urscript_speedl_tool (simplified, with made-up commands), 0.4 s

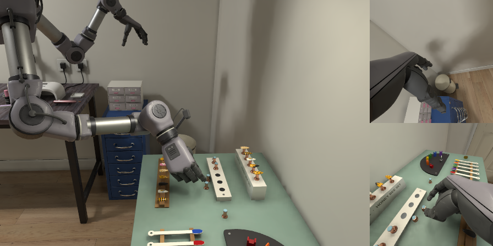R 54 478 666, 53 82 21, 19 13 -97, 10, tips 15 29 124, 22 64 126, 5 44 74, -11 40 66, -27 38 59. L -249 216 1418, 0 100 0, -87 0 -50, 96, tips 15 12 123, 26 -105 124, 5 -106 125, -16 -106 122, -40 -102 103. Base. Camera 1331, 1 42 91, 100 -2 0

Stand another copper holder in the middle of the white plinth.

right: speedl(in_tool([-0.012, 0.014, 0.004, 0.00, 0.00, -0.01]), a=5)
right: rq_move(227)
right: set_thumb([0.000, 0.000, 0.000])
right: set_index([0.000, 0.000, 0.000])
right: set_middle([0.000, 0.000, 0.000])
right: set_ring([0.000, 0.000, 0.000])
right: set_little([0.000, 0.000, 0.000])
left: speedl(in_tool([0.000, 0.000, 0.000, 0.00, 0.00, 0.00]), a=5)
left: rq_move(0)
left: set_thumb([0.000, 0.000, 0.000])
left: set_index([0.000, 0.000, 0.000])
left: set_middle([0.000, 0.000, 0.000])
left: set_ring([0.000, 0.000, 0.000])
left: set_little([0.000, 0.000, 0.000])
set_base([0.000, 0.000, 0.000])
